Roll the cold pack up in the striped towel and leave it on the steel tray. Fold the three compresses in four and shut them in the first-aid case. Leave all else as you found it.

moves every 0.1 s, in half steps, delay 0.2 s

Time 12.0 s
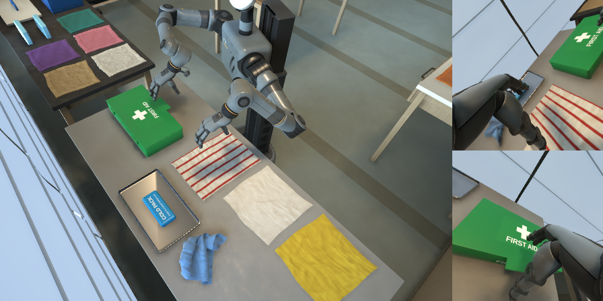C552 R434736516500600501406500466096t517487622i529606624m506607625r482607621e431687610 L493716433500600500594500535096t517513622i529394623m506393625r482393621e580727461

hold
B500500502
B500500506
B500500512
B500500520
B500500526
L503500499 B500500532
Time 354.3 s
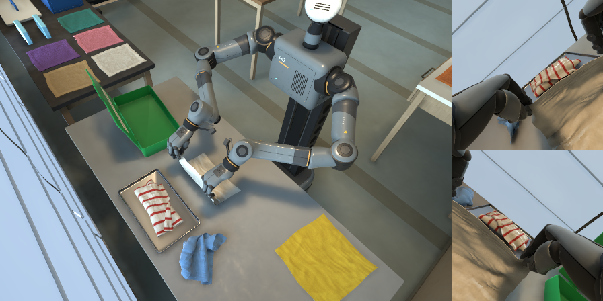C552 R457746427485598486427479435000t513542622i524548624m506553627r487548621e483703542 L490744386484598488580520557000t513457623i524451624m506449627r487452620e608702402

R490510494 L491510492e487498502
R493506496 L494506494
R495502497 L497502498
hold
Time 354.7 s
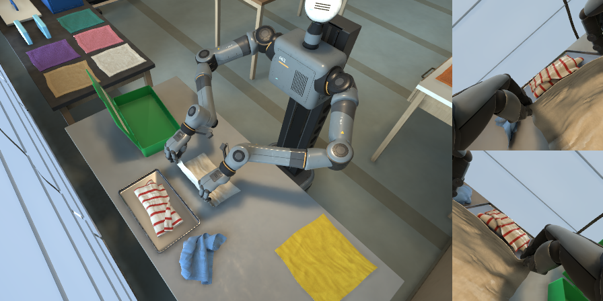C552 R454748426485598486427479435000t513542622i524548624m506553627r487548621e484704540 L488746384484598488580520557000t513457623i524451624m506449627r487452620e606702403

R500500500
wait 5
L503500499
hold
hold
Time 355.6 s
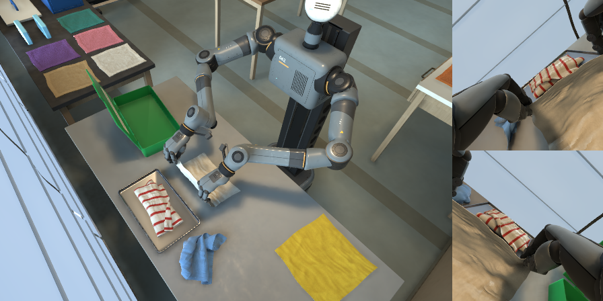C552 R454748425485598486427479435000t512543622i524548624m506553628r487548621e484704540 L487746384484598488580521557000t513457623i524451624m506449627r487452620e606702403

hold
R503498502 L502500501
R505498503499500502500 L505498503501500503500
R509498508498500503500 L510498506498500503500
R516500512497500505500e497500517 L516498512497498505500
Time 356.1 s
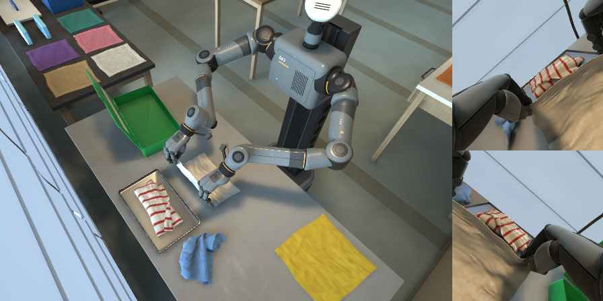C552 R454748425484598486427479435000t512543622i524548624m506553628r487548621e484704540 L488746384483598488580521557000t513457623i524451624m506449627r487452620e607702403

R520498517494500506500e496502523 L521500515496498507500
R524498519493500508500e497508524 L524500519495500509500
R527500521493500508500e499512525 L527500521494500510500
R527500521492500509500e500512528 L530500520494500510500
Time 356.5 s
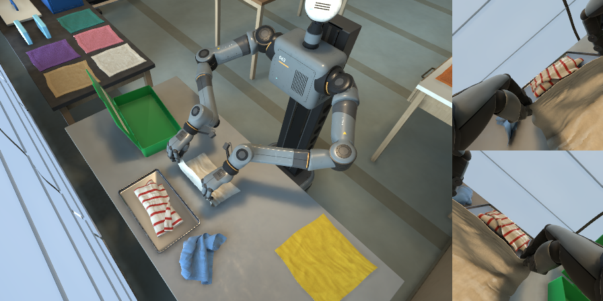C552 R459748428480596482428473436000t512543622i524548624m506553628r487548621e483705545 L492746387478596485578527556000t513457623i524451624m506449627r487452620e612704402

R527502521492500509500 L529504522494500510500
R527506521492500509500 L527504521492500509500
R526508520492500509500 L526508520492498509500
R524510519492500509500 L527510518494498510500
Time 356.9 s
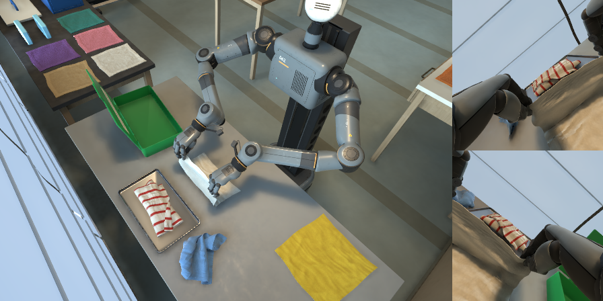C552 R464748432474594477430465438000t512543622i524548624m506554628r487548621e483708550 L497746391471594480576535555000t513457623i524451624m506449627r487452620e621707403

R524512519492500509500 L527512518494500510500
R524514519492500509500 L524514519494500510500
R522516518492500509500 L523516516494500510500
R520518517492500509500e505512515 L522518518491500511500e527516509
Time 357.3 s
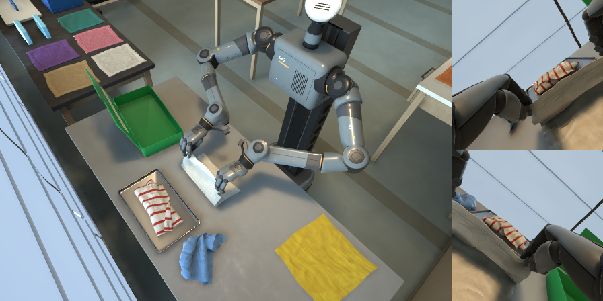C552 R470750436467589470433455441000t512543622i524548624m506554628r487548621e485713555 L503749395464590475572544553000t513457623i524451624m506449627r487452620e627711404

R519520516492500509500 L521520515491500511500
R517518515493500508500 L521520515494500510500
R517522515493500508500 L520520514495500509500
R515520514493500508500 L517522515495500509500
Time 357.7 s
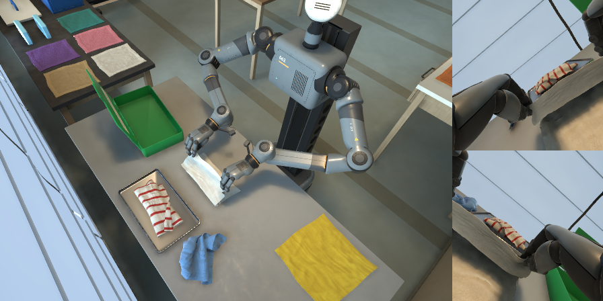C552 R473754439461586466436448443000t512543622i524548624m506554628r487548621e486716558 L507753398458586470569552550000t513457623i524452624m506449627r487452620e633715407

R515524514495500509500 L518524513495500509500
R513524513493500508500 L516524512493500508500
R513522513493500508500 L515522511493500508500
R512520512494500506500 L515520511496500507500
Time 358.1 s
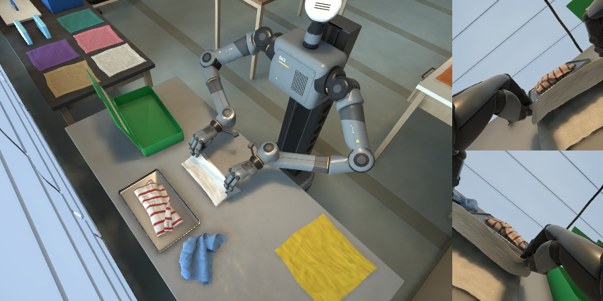C552 R477758442456581462439442446000t512543622i524548624m506554628r487548621e489720561 L511757401453581467566558548000t513457623i524452624m506449626r487452620e637720410

R511518509497500505500 L511518509497500505500
R508514507497500505500 L510514506497500505500
R504510505 L507510504
R502506504499500502500 L503506502499500502500
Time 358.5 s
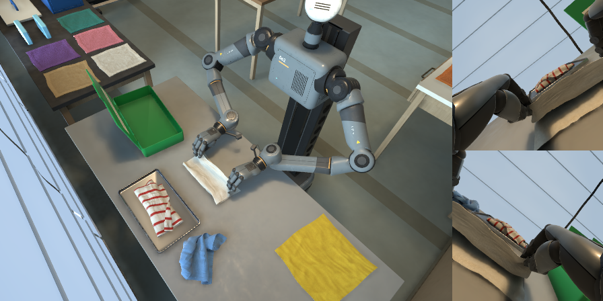C552 R479762444453577458442437448000t511543622i524547624m506554628r487548621e490723562 L513762404448578464563563545000t513457623i524452624m506449626r487452620e640723412

hold
hold
hold
R502502501 L503502502499500502500
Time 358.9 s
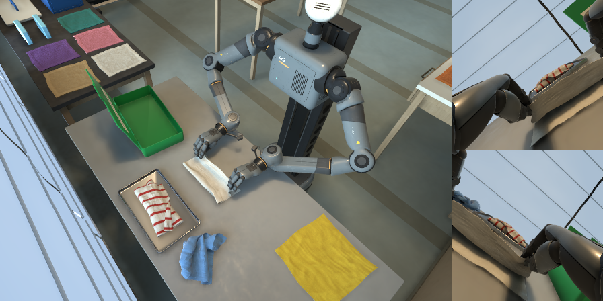C552 R480763445452577458443436449000t511543622i524547624m506554628r487548621e491724562 L514763404448577463563564545000t513457623i524452624m506449626r487452620e640724413

R504504505499500502500 L505506503e503498499
R508508507496500502500 L509510505498498503500
R511512509496500502500 L510510506
R511514509498500503500e502504504 L511514509498500503500
R511512509498500503500e501502503 L511514509498500503500
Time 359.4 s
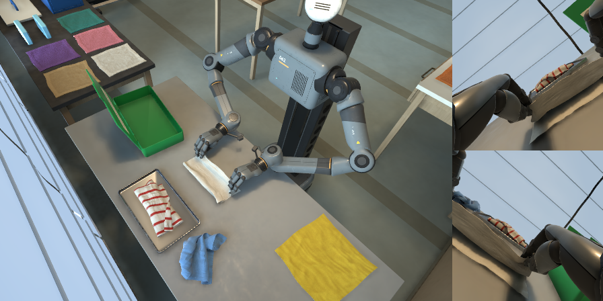C552 R481765446451576456443434450000t511543622i524547624m506554628r487548621e492725563 L515764405447576462561565545000t513457623i524452624m506449626r487452620e641725413

R511512509498500503500 L511514509498500503500
R511512509 L510512506498500503500
R509510508499500502500 L509510505498500503500
R506508506497500501500 L507506504
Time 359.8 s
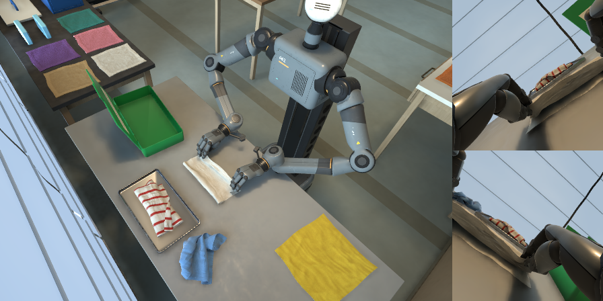C552 R484767447450574455445433451000t511543622i524547624m506554628r487548621e492726563 L518767407445574461559568544000t513457623i524452624m506449626r487452620e642726415

L503504502
hold
hold
hold
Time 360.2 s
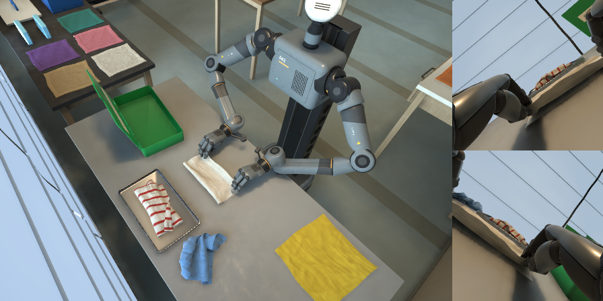C552 R485768448450573454445432452000t511544622i523547624m506554628r487548621e493727564 L518768407445573460559568543000t513457623i524452624m506449626r487452620e643727415

Rt510529484i499483491m500484490r500501500 Lt508469483i498519490m500512492r500498501
Rt507512495i500498498m500497496r499509501 Lt506488494i500502498m500501496r499491501
Rt506490501i501514501m500509497r499516500 Lt504510500i501487500m500489498r499486501
Rt506481502i502520501m500513498r498520501 Lt504518501i502481500m500485498r499484501
Rt506478502i502520500m500513498r499512500 Lt504521502i502480500m500487499r499491499
R502500501t502486501i501512500m500507499r499506500 Lt501514501i501489500m500492500r499492499
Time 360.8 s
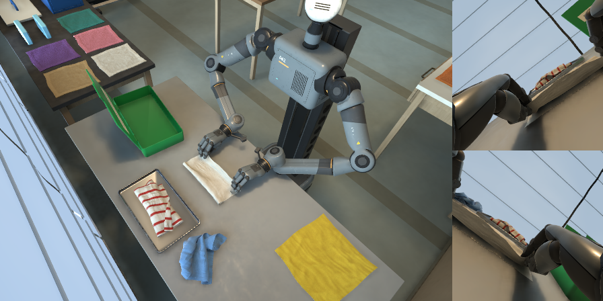C552 R484768448449573454445432452000t514541622i524555624m506559626r486559621e493727564 L518768407445573460559568543000t515459622i524445624m506442625r486442621e643727415

Rt500496500i500503500r500501499 Lt500504500i500497500
Rm500499500 Lr500497500
Rt499499501
Ri500499500 Lm500501500
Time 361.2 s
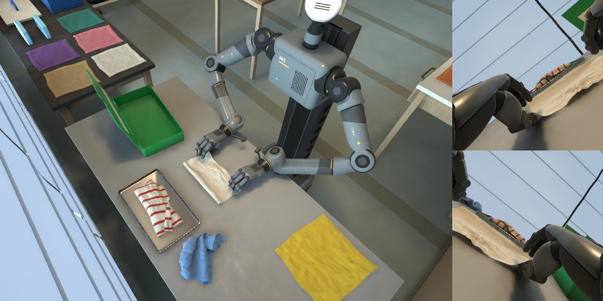C552 R485768448449573454445432452026t518526623i525569625m506569625r486568621e493727564 L518768407444573460559568543027t517475623i526431624m506431624r486432621e643727415

Lt500500501
hold
R500500500t499498500 L501500503
R502498504 L502498504498500499500
R504498505501500503500 L505496503
R504496505t499498500 L507494504
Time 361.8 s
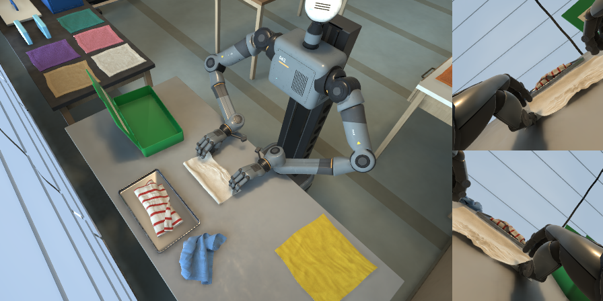C552 R485768449449573454445432452026t517525624i525568625m506568625r486568621e493726564 L519768408445573460559568543026t517474624i526431624m506432624r486432621e643727415

R506496506 L506496506
R509496508t500500501 L506498506
R517498515t501501500 L510498511
R528498523 L518498517
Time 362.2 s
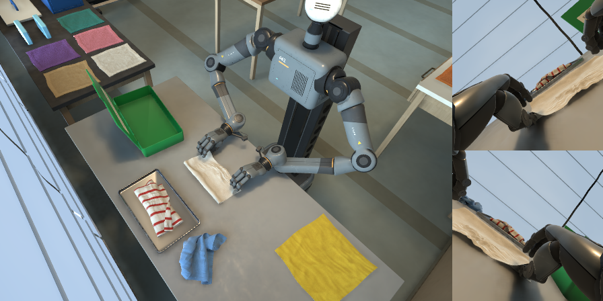C552 R487767450449573455446431451028t516524624i525568625m506568625r486568621e493727565 L520767409445573460559568543026t517474624i526431624m506432624r486432621e644726416

R531494525503500499500e501498514 L525496521
R529492522503498499500e496492514 L531494523
R517486515505490496500 L528490519501500498500
R506482506512482491500 L525486512505500491500
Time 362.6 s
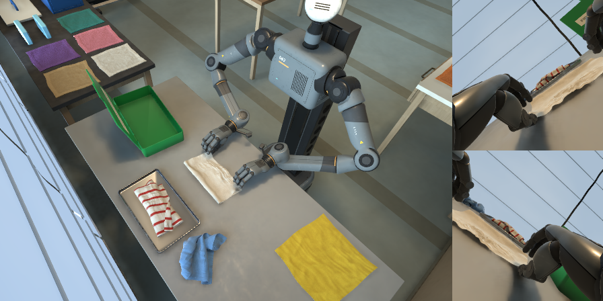C552 R493766455450574455446433449026t517525624i525568625m506568625r486568621e493726568 L526766414445573460559568543026t517474624i526431624m506432624r486432621e648725416

R498472499516476489500 L521474500510498487500e514466485
R499464497517472487500 L520462489512496484500
R498460496519472488500 L519454483513496482500
R499458495519472488500 L519448479513496482500
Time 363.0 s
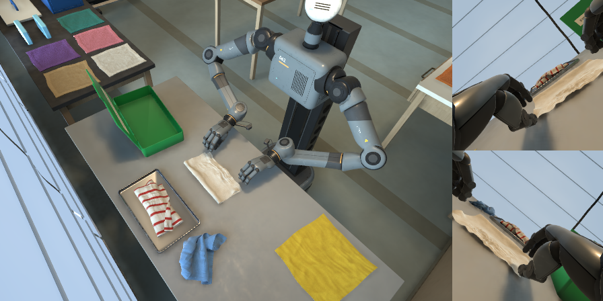C552 R493761455463582456451442435026t517525624i525568625m506568625r486568621e489716574 L530761413452580464564560548026t517474624i525431624m506432624r486432621e652718414

R500462493520470486500 L518450473513498482500
R500466493520470486500 L515454470513498482500
R500472493518470490500e482426499 L512462468512498484500
R498480492517470494500e485434494 L509470466511498485500
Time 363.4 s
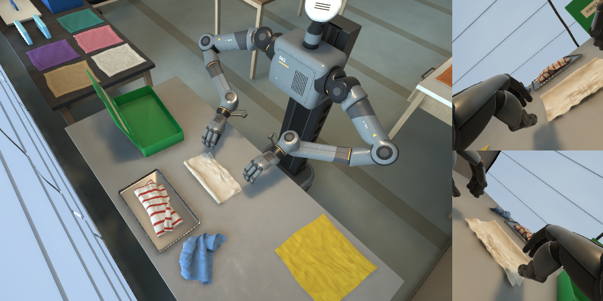C552 R494752454482591463464459416026t517525624i525568625m506568625r486568621e484702577 L535750407465589472570545555026t517474624i525431624m506432624r486432621e655705409

R498486487516468496500e488444488 L507474460509498489500
R497488485515468497500e489444480 L505476456509500489500
R495488481516468500500 L502478453509500489500
R495488476515466502500 L501478447508500491500
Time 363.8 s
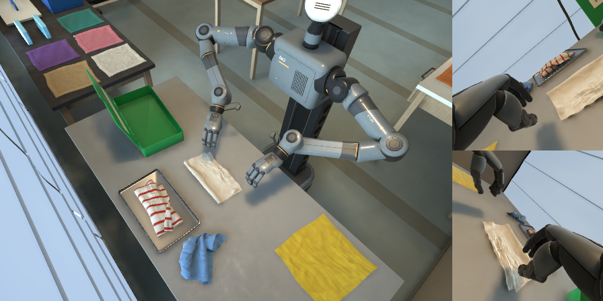C552 R494750452491595471482469406026t517525624i525568625m506568625r486568621e481689574 L536745400473594478573535558026t517474624i525431624m506432624r486432621e656693407

R497490470515466502500 L499482442506500490500
R496492467516468500500 L499484439506500490500
R498492468514470499500 L497488445507500492500
R496492472512476500500 L497492459506500494500
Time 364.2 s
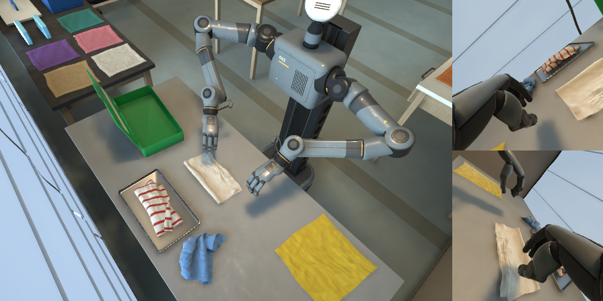C552 R493748446497598480507481402026t517525624i525568625m506568625r486568621e480673562 L536741388480596483576526560026t517474624i525431624m506432624r486432621e655686407

R511500474511478497500e534394402 L497494470503500495500
R503498476507482500500e564366380 L496496472502500497500
R479486472504486505500e577388385 L497498473502500497500
R479484469506484506500e563438409 L499498474502500497500
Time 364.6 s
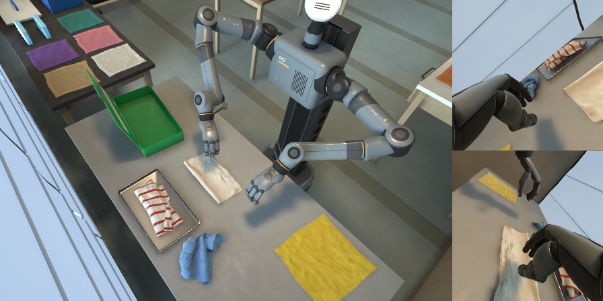C552 R494748441501599488525488404026t517525624i525568625m506568625r486568621e487650541 L536739380484598487577521561026t517474624i525431624m506432624r486432621e653685406

R493498477513478501500e538484432 L496498479502500497500
R492502479513478498500e521506448 L495498485502500497500
R493500477510480499500e510518459 L494498490
R497500477509484501500e504522470 L499498495
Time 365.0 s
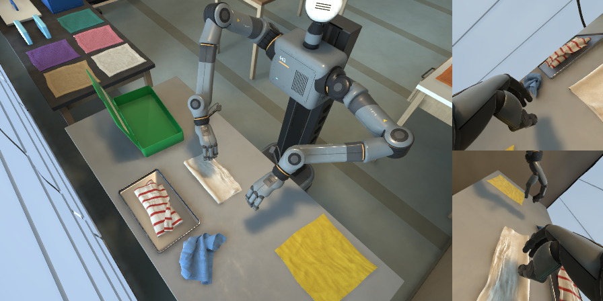C552 R490746435500600494539495408026t517525624i525568625m506568625r486568621e497643525 L535739375486598489577518561026t517474624i525431624m506432624r486432621e651685405

R498500483506488501500e502518478
R500500488503492499500e501512487
R499500495503496499500e499510495
Re498506499
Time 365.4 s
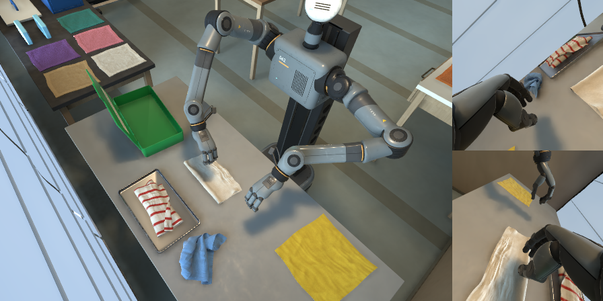C552 R490746431500600499547499412026t517525624i525568625m506568625r486568621e498646520 L535739374486598488577518561026t517474624i525431624m506432624r486432621e651685405

hold
hold
R502502497498498499500t500499500i500501500m500501500r500501500
R503508490498496499500t500493500i501507500m500507500r499507500
R506516485500494500500t500490500i501510500m500510500r499510500e492524493
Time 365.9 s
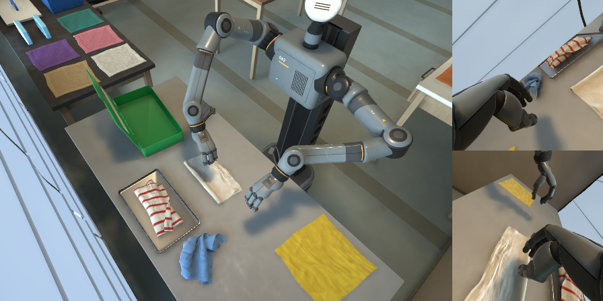C552 R490746431500600500548500412026t517525624i525568625m506568625r486568621e497648519 L535739374486598488577518561026t517474624i525431624m506432624r486432621e651685405

R509522480500494500500e487536490
R509526477499492502500e489540487
R509528477499490502500e490544485
R509530480500490500500e493544484
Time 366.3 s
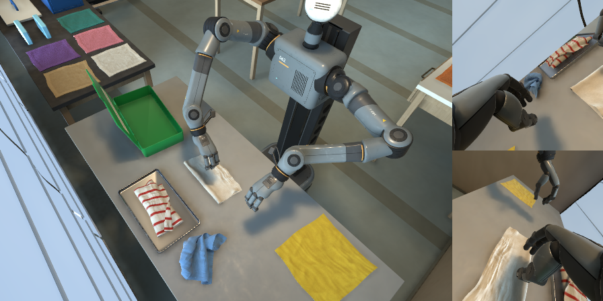C552 R491750427500600500552500415045t517516624i526577625m506577625r485578621e496654517 L535739374486598488577518561026t517474624i525431624m506432624r486432621e651685405

R506532485500492500500e491546488
R505532487500492500500e492546490
R503532490498492499500e492544493
R501534494498492499500e493544496
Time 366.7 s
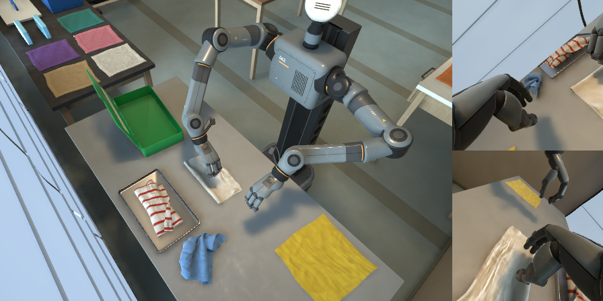C552 R493757423500600500558500419046t517515624i526578625m506578625r485578621e494664514 L535739374486598488577518561026t517474624i525431624m506432624r486432621e651685405

R500536496e493544500
R499534497500498500500e494542499
R499530497500498500500e497536498
R500522500e500520496
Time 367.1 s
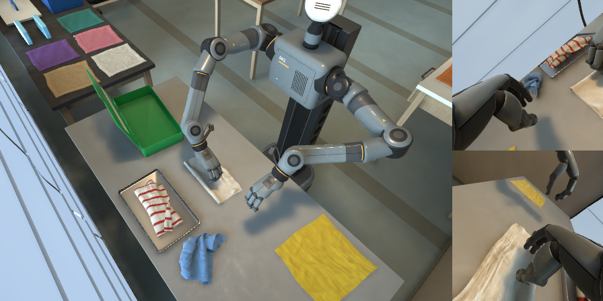C552 R493765422500600499562499421046t517515624i526578625m506578625r485578621e493674513 L535739374486598488577518561026t517474624i525431624m506432624r486432621e651685405

R502514501e499514497
R500508500e501506498
R500502500e501500498 L500500500
hold
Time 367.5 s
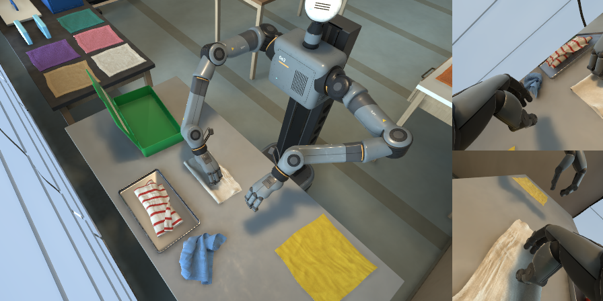C552 R493769421500600499562499422046t517515624i526578625m506578625r485578621e493677513 L535739374486598488577518561026t517474624i525431624m506432624r486432621e651685405

hold
hold
R500502500
R500506500
R500510500
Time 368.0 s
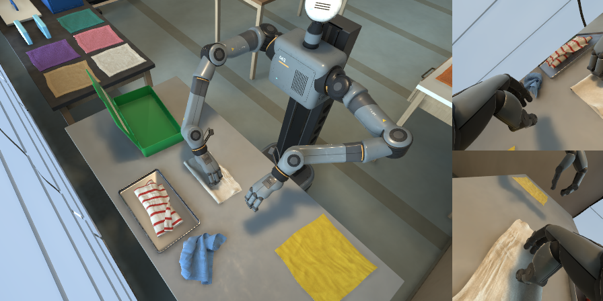C552 R493769421500600499562499422046t517515624i526578625m506578625r485578621e493677513 L535739374486598488577518561026t517474624i525431624m506432624r486432621e650685405

R500512500
R500510500
R500508500
R499510502
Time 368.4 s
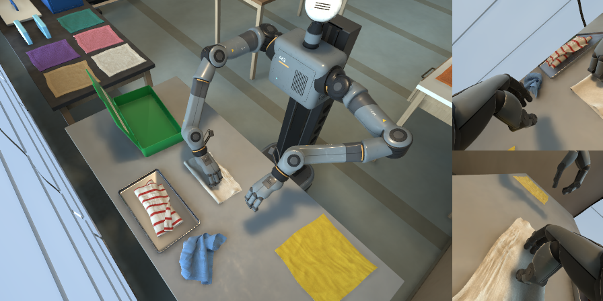C552 R493771421500600499562499422047t517515624i526578625m506578625r485578621e493679512 L535739374486598488577518561026t517474624i525431624m506432624r486432621e650685405

R499510502
R500510500500498500500
hold
hold
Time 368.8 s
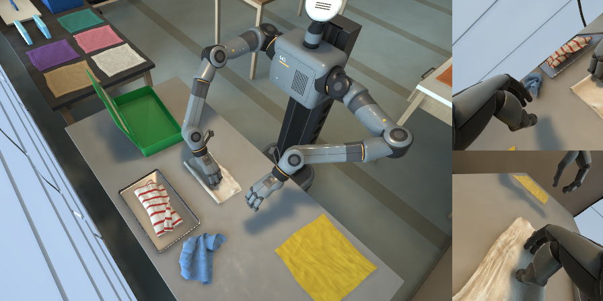C552 R493772421500600499562500422047t517515623i526578625m506578625r485578621e493679512 L535739374486598488577518561026t517474624i525431624m506432624r486432621e651685405

R499510502t499501500
hold
Rt498501500
hold
R500510500500500500500
R500510500502500501500
R500510500503500502500
R500510500503500502500
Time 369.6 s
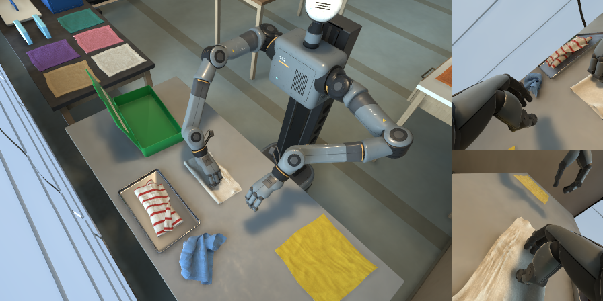C552 R493772421499600500563500422046t516515623i526578624m506578624r485578621e493679512 L535739375486598488577518561026t517474624i525431624m506432624r486432621e650685405

R499512502
Rt501500500
R499510502
R499510502
Ri500501501
Rm500502500
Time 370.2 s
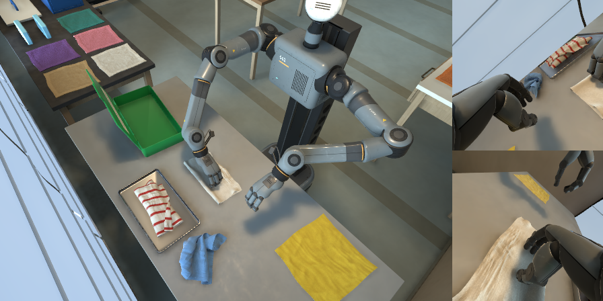C552 R493771421499600500563501422046t517516623i526577625m506578624r485578621e494679511 L535739375486598488577518561026t517474624i525431624m506432624r486432621e650685405

R499512502
hold
Rm500500501
Rm500499500
Rm500499500
hold
R498512503502500501500i500502500
hold
R499510502502500501500
hold
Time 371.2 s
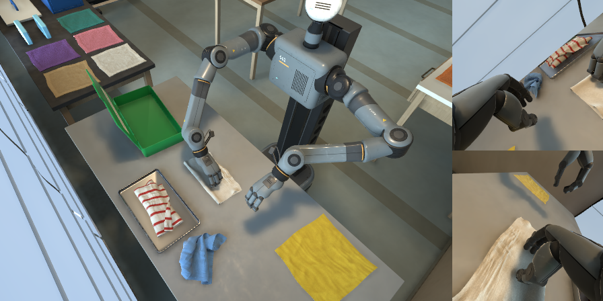C552 R493772421499600500562500422046t517516623i526578625m506578624r485578621e493679512 L535739375486598488577518561026t517474624i525431624m506432624r486432621e651685405

Rt500499500
hold
R499512502
Ri500502501
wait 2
R499512502
R499512502500500500500i500502500
hold
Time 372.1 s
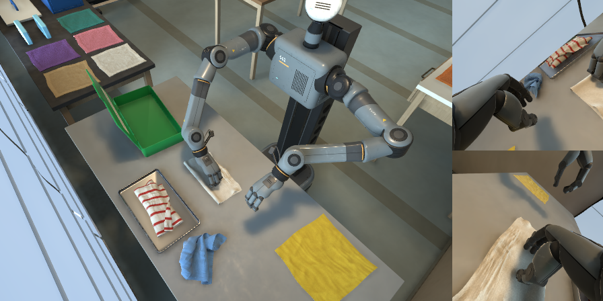C552 R493771421500600500563500422046t517516623i526578625m506578624r485578621e493679512 L535739375486598488577518561026t517474624i525431624m506432624r486432621e650685405

R499510502
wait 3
Rt500499501
R500512500
Ri500501500
R501512503
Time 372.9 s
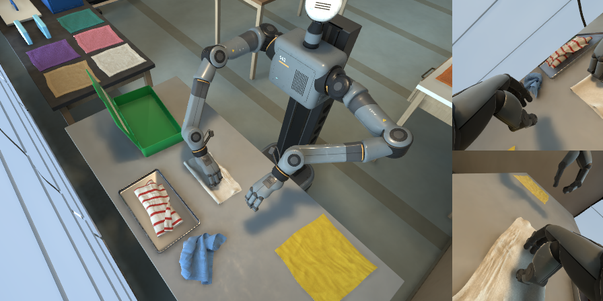C552 R493771421499600499562500422046t517516624i526579625m506578624r485578621e493679512 L535739375486598488577518561026t517474624i525431624m506432624r486432621e651685405

hold
Rt500499500
Rt500501500i500499500m500499500r500499500
Rt500505500i500495500m500495500r500495500
